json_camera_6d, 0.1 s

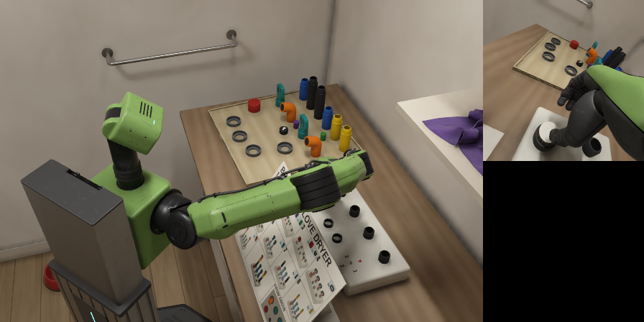R 234 74 1498, -17 69 70, -26 -72 65, 39, tips 16 20 124, 24 73 125, 6 74 125, -10 40 66. Base. Camera 1187, -2 -75 -67
{"arm": {"position": [0.234, 0.074, 1.498], "rotation": [-0.951, 0.067, -0.303, -0.257, -0.717, 0.648], "gripper": 0.039, "thumb": [0.016, 0.020, 0.124], "index": [0.024, 0.073, 0.125], "middle": [0.006, 0.074, 0.125], "ring": [-0.010, 0.040, 0.066]}, "base": [0.000, 0.000, 0.000]}

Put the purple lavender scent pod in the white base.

{"arm": {"position": [0.235, 0.071, 1.497], "rotation": [-0.951, 0.074, -0.299, -0.257, -0.724, 0.640], "gripper": 0.037, "thumb": [0.015, 0.021, 0.124], "index": [0.024, 0.073, 0.125], "middle": [0.006, 0.074, 0.125], "ring": [-0.010, 0.040, 0.066]}, "base": [0.000, 0.000, 0.000]}
